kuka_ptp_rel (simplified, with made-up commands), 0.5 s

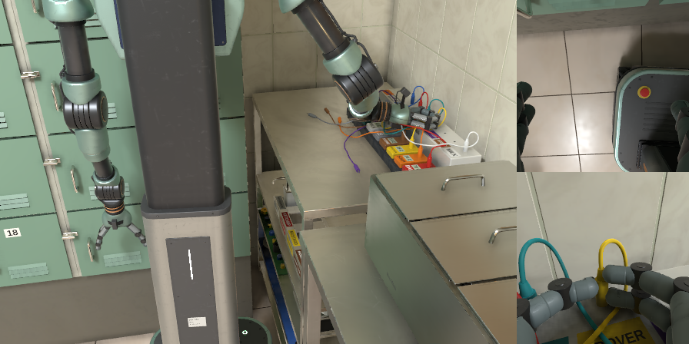R joints -17 36 72 -45 -83 -151, 240 -727 987, -15 -98 -12, -99 14 2, 4, tips 0 -12 130, 12 8 130, -12 10 131. L joints -6 2 33 -1 -18 91, 216 263 608, 15 3 -99, 0 -100 -3, 126, tips 0 75 145, 12 -74 147, -12 -74 147. Torso joints 907. Base. Camera -1195 -137 1641, 87 -3 -49, -5 -100 -3

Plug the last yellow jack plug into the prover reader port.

R: PTP_REL {A1 -0.06, A2 0.11, A3 0.16, A4 0.12, A5 -0.09, A6 -0.09}
R: GRIP(25.0)
R: SET_thumb({thumb_x 0.0, thumb_y -10.9, thumb_z 2.7})
R: SET_index({index_x 0.0, index_y 10.2, index_z 2.4})
R: SET_middle({middle_x 0.0, middle_y 12.6, middle_z 2.2})
L: PTP_REL {A1 0.01, A2 0.01, A3 0.02, A4 0.06, A5 -0.04, A6 -0.05}
